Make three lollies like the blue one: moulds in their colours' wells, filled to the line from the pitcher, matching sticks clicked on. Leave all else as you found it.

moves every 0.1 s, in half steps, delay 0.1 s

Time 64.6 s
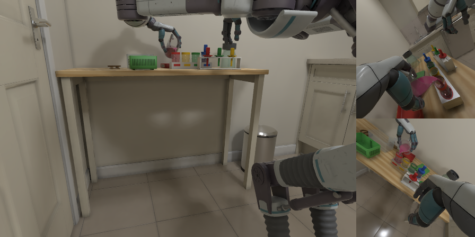C515 R565472515504599489469512594052t522522653i530595655m506594655e666452547 L490478580530595511410531470070t522488654i530396655m505399655e455448460

hold
L500496497501500502500
L499496498501500502500
hold
L500498500503500500500
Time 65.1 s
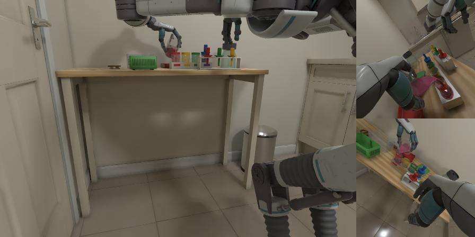C515 R565472515504599489469512594052t522522653i530595655m506594655e666452547 L490478580529595512410531470070t522488654i530396655m505399655e454448459

L502498499
hold
L499496498501500502500
L500496500
hold
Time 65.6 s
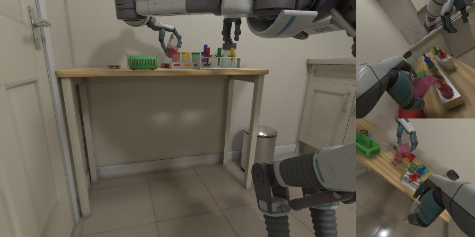C515 R565472515504599489469512594052t522522653i530595655m506594655e666452547 L490478580528595513410531470070t522488654i530396655m505399655e454448459

L501502502495500497500
L498506504488500495500
L498510504483500496500
L500510506485500497500
L500504503490500498500
